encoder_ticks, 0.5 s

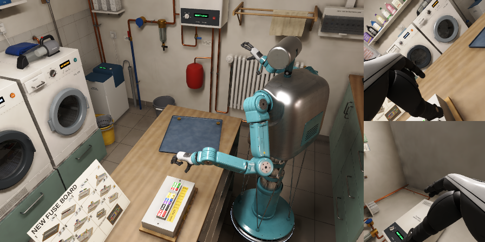R joints 38 61 -35 135 -29 -50 63, 528 -257 1294, 97 -11 -22, 25 32 91, 96, tips 15 -12 123, 21 106 124, 4 106 125. L joints -30 14 74 118 64 -61 -27, 200 618 993, 31 17 -93, -85 -40 -36, 48, tips 15 -3 124, 15 -90 126, 6 -44 74. Torso joints 387. Base. Camera -614 1225 2014, 64 -50 -58, -63 -78 -3
2479,2746,1653,3589,1719,1482,2763,96,15,-12,123,21,106,124,4,106,125,1712,2209,2886,3386,2781,1352,1736,48,15,-3,124,15,-90,126,6,-44,74,387,0,0,2048

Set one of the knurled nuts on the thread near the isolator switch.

2479,2746,1654,3588,1720,1483,2763,96,15,-12,123,21,106,124,4,106,125,1892,2372,2651,3339,2527,1261,1967,25,16,-24,123,16,-69,124,6,-44,73,387,0,0,2048
